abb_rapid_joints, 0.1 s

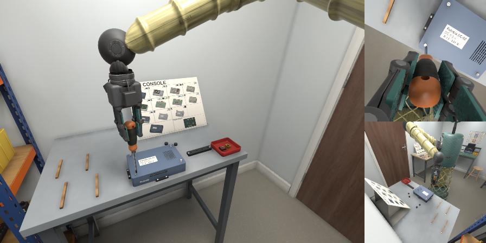R joints 123 33 50 104 115 66 69, 732 -135 220, -3 1 -100, -24 -97 0, 30. Torso joints 665. Base. Camera 329 110 472, 57 -70 -44, -77 -63 1
MoveAbsJ [122.7,33.4,50.1,104.0,114.9,66.2,69.0], vmax, fine, tool0;
g_MoveTo 30.1;
Set_torso [665.1];
Set_base [0.0,0.0,0.0];

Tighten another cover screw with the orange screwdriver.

MoveAbsJ [122.5,33.6,51.0,103.6,115.1,67.5,63.6], vmax, fine, tool0;
g_MoveTo 21.6;
